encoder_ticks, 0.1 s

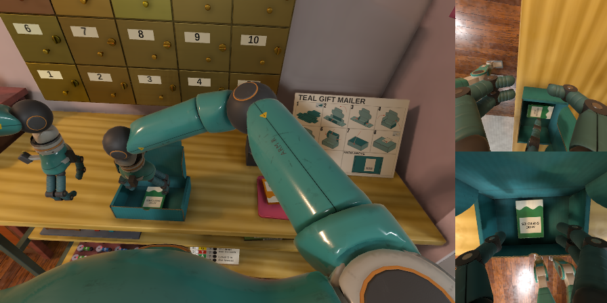R joints 118 15 -99 81 -94 67 7, 482 118 98, 26 -2 -97, -7 -100 0, 83, tips 0 -51 146, 12 49 147, -12 49 146. L joints 101 83 -92 110 -85 71 47, 461 309 132, 0 0 -100, 100 0 0, 46, tips 0 32 130, 12 -31 130, -12 -31 130. Torso joints 435. Base. Camera 19 -77 651, 75 -7 -66, -6 -100 4
3395,2219,923,2968,979,2816,2133,83,0,-51,146,12,49,147,-12,49,146,3201,2997,1007,3304,1084,2860,2588,46,0,32,130,12,-31,130,-12,-31,130,435,0,0,2048

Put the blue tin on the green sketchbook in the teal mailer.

3397,2234,921,2994,975,2815,2143,73,0,-44,146,12,45,147,-12,44,147,3201,2997,1007,3304,1084,2860,2589,46,0,32,130,12,-31,130,-12,-31,130,435,0,0,2048
